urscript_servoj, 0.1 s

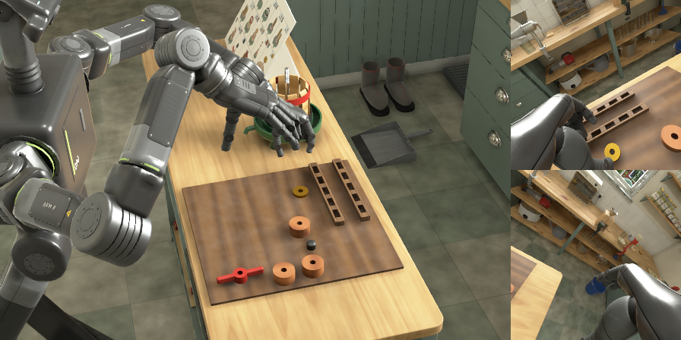R joints 111 44 -64 101 -102 104 -134, 458 -204 514, 7 -6 -100, 99 9 7, 96, tips 15 -12 123, 21 106 124, 4 106 125, -13 107 122, -28 104 102. L joints 68 61 -78 108 49 -57 72, 517 254 152, 5 -25 -97, -98 -20 0, 37, tips 15 -11 124, 14 -82 126, 6 -44 74, -10 -40 66, -21 -39 59. Torso joints 382. Base. Camera 524 -1361 1357, -5 79 -62, 100 4 -4
servoj([1.9378, 0.7731, -1.1089, 1.7663, -1.7728, 1.8115, -2.3380]) # right
rq_move(0) # right
set_thumb([0.015, -0.012, 0.123]) # right
set_index([0.021, 0.106, 0.124]) # right
set_middle([0.004, 0.106, 0.125]) # right
set_ring([-0.013, 0.107, 0.122]) # right
set_little([-0.028, 0.104, 0.102]) # right
servoj([1.1907, 1.0606, -1.3654, 1.8770, 0.8562, -0.9896, 1.2620]) # left
rq_move(158) # left
set_thumb([0.015, -0.011, 0.124]) # left
set_index([0.014, -0.082, 0.126]) # left
set_middle([0.006, -0.044, 0.074]) # left
set_ring([-0.010, -0.040, 0.066]) # left
set_little([-0.021, -0.039, 0.059]) # left
set_torso([0.382])
set_base([0.000, 0.000, 0.0000])

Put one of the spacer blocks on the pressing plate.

servoj([1.9404, 0.7725, -1.1077, 1.7644, -1.7712, 1.8131, -2.3387]) # right
servoj([1.1518, 0.8846, -1.3928, 1.8779, 0.6472, -1.1713, 1.5765]) # left
rq_move(157) # left
set_ring([-0.010, -0.041, 0.066]) # left
set_torso([0.381])
set_base([0.000, 0.000, 0.0003])
